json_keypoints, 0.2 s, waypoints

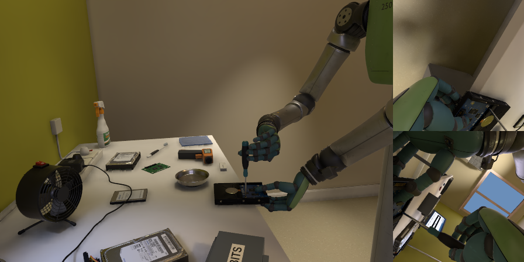R 573 -11 137, 95 29 -10, -29 96 2, 13, tips 13 30 126, 21 58 124, 4 58 124, -12 66 122, -27 70 109. L 527 -25 4, 84 -54 -6, -5 -18 98, 10, tips 16 -31 126, 22 -58 125, 5 -55 121, -12 -53 120, -28 -62 109. Camera 878 607 373, -25 -94 -24, -96 27 -4
{"right": {"points": [458.8, -45.7, 148.5, 577.8, -26.7, 136.6, 568.3, 4.7, 137.2], "thumb": [13.3, 30.4, 125.7], "index": [21.3, 58.2, 124.4], "middle": [3.5, 58.2, 123.6], "ring": [-12.3, 65.7, 121.5], "little": [-27.1, 69.6, 109.4]}, "left": {"points": [426.2, 39.7, 11.2, 526.4, -27.5, 18.9, 527.8, -22.2, -10.6], "thumb": [16.2, -31.0, 125.9], "index": [22.1, -57.5, 124.5], "middle": [4.6, -54.6, 121.1], "ring": [-11.6, -52.5, 120.1], "little": [-27.6, -62.0, 109.0]}}

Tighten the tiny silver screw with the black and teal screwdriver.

{"right": {"points": [453.9, -26.8, 147.6, 573.5, -18.2, 136.9, 570.5, 1.6, 137.2], "thumb": [16.7, 58.8, 115.5], "index": [20.4, 45.7, 119.5], "middle": [4.5, 46.7, 118.0], "ring": [-12.3, 65.3, 122.3], "little": [-27.0, 69.7, 109.4]}, "left": {"points": [426.0, 39.9, 9.5, 526.6, -26.3, 11.9, 527.4, -22.7, -7.7], "thumb": [17.0, -55.1, 117.9], "index": [21.4, -51.7, 122.5], "middle": [4.9, -48.4, 117.7], "ring": [-11.6, -50.5, 118.1], "little": [-27.3, -62.6, 108.9]}}
